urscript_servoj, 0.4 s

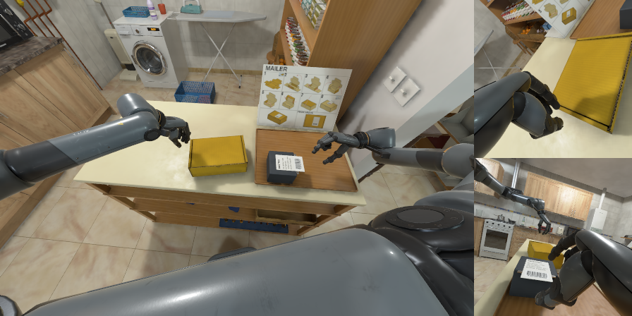R joints 31 87 -84 68 10 88 65, 417 -415 971, -11 70 -70, 50 65 57, 41, tips 17 4 124, 26 78 125, 6 44 75, -13 40 67. L joints 59 64 -69 113 67 -53 24, 575 115 995, -8 8 -99, -74 66 11, 14, tips 17 -31 124, 25 -62 125, 6 -62 125, -14 -62 121. Torso joints 733. Base. Head -12 55. Camera 121 -15 1477, 56 -12 -82, -21 -98 0
servoj([0.5387, 1.5122, -1.4623, 1.1863, 0.1821, 1.5285, 1.1417]) # right
rq_move(147) # right
set_thumb([0.017, 0.004, 0.124]) # right
set_index([0.026, 0.078, 0.125]) # right
set_middle([0.006, 0.044, 0.075]) # right
set_ring([-0.013, 0.040, 0.067]) # right
servoj([1.0371, 1.1156, -1.1963, 1.9668, 1.1626, -0.9175, 0.4142]) # left
rq_move(217) # left
set_thumb([0.017, -0.031, 0.124]) # left
set_index([0.025, -0.062, 0.125]) # left
set_middle([0.006, -0.062, 0.125]) # left
set_ring([-0.014, -0.062, 0.121]) # left
set_torso([0.733])
set_base([0.000, 0.000, 0.0000])
set_head([-0.2088, 0.9586])

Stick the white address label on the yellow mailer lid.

servoj([0.5260, 1.4751, -1.4612, 1.1502, 0.2016, 1.5559, 1.1200]) # right
rq_move(197) # right
set_thumb([0.017, 0.019, 0.124]) # right
set_index([0.026, 0.068, 0.125]) # right
set_middle([0.006, 0.043, 0.075]) # right
set_index([0.025, -0.063, 0.125]) # left
set_middle([0.006, -0.063, 0.125]) # left
set_base([0.000, 0.000, -0.0002])
set_head([-0.2118, 0.9568])
